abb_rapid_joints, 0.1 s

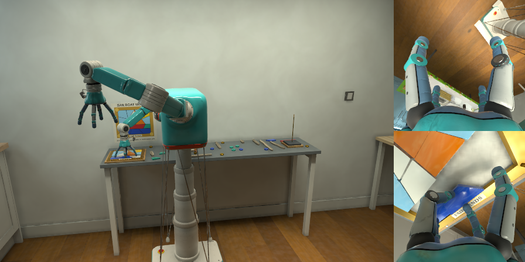R joints 41 67 -70 96 71 -63 -50, 400 -404 33, 0 -1 -100, 1 100 -1, 25, tips 0 -20 123, 75 0 121, 0 19 123, -77 0 122. L joints 91 92 -62 99 -68 110 -57, 389 429 485, 0 0 -100, 0 -100 0, 126, tips 0 73 123, 73 0 123, 0 -73 123, -73 0 123. Torso joints 552. Base. Camera 130 1606 738, -13 -96 -26, -99 14 -2
T_ROB_R: MoveAbsJ [41.5,67.4,-70.2,95.5,71.2,-63.3,-50.0], vmax, fine, tool0;
T_ROB_R: g_MoveTo 25.5;
T_ROB_R: Set_thumb [0.0,-20.1,122.9];
T_ROB_R: Set_index [75.0,0.0,121.4];
T_ROB_R: Set_middle [0.0,18.8,122.7];
T_ROB_R: Set_ring [-76.7,0.0,121.7];
T_ROB_L: MoveAbsJ [91.4,91.6,-62.3,99.3,-68.2,109.8,-56.9], vmax, fine, tool0;
T_ROB_L: g_MoveTo 126.1;
T_ROB_L: Set_thumb [0.0,72.7,123.1];
T_ROB_L: Set_index [72.8,0.0,123.1];
T_ROB_L: Set_middle [0.0,-72.8,123.1];
T_ROB_L: Set_ring [-72.8,0.0,123.1];
Set_torso [551.5];
Set_base [0.0,0.0,0.0];

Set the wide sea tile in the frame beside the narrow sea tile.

T_ROB_R: g_MoveTo 10.9;
T_ROB_R: Set_thumb [0.0,-9.6,118.2];
T_ROB_R: Set_index [76.0,0.0,121.4];
T_ROB_R: Set_middle [0.0,4.6,116.0];
T_ROB_R: Set_ring [-77.2,0.0,121.1];
Set_base [-0.1,0.0,0.0];
